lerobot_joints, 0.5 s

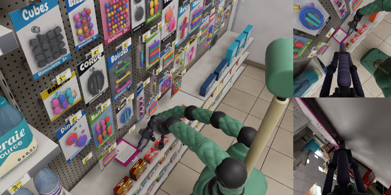R joints 13 90 6 39 42 63 -39, 661 -17 21, 0 85 -53, 0 -53 -85, 28. L joints -19 -12 5 127 -24 28 6, 455 104 520, 58 -28 -76, -43 -90 0, 24. Torso joints 115. Camera -15 834 1557, 42 -59 -69, -81 -58 0
{"right_j1.pos": 12.8, "right_j2.pos": 89.7, "right_j3.pos": 5.8, "right_j4.pos": 38.8, "right_j5.pos": 42.4, "right_j6.pos": 62.7, "right_j7.pos": -38.6, "right_grip.pos": 27, "left_j1.pos": -18.9, "left_j2.pos": -12.0, "left_j3.pos": 5.2, "left_j4.pos": 126.8, "left_j5.pos": -24.2, "left_j6.pos": 27.8, "left_j7.pos": 5.5, "left_grip.pos": 24, "t1.pos": 114.9}

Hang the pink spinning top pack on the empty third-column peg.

{"right_j1.pos": 12.7, "right_j2.pos": 89.7, "right_j3.pos": 5.9, "right_j4.pos": 38.8, "right_j5.pos": 42.4, "right_j6.pos": 62.7, "right_j7.pos": -38.5, "right_grip.pos": 0, "left_j1.pos": -18.9, "left_j2.pos": -12.0, "left_j3.pos": 5.2, "left_j4.pos": 126.8, "left_j5.pos": -24.3, "left_j6.pos": 27.8, "left_j7.pos": 5.6, "left_grip.pos": 24, "t1.pos": 114.9}
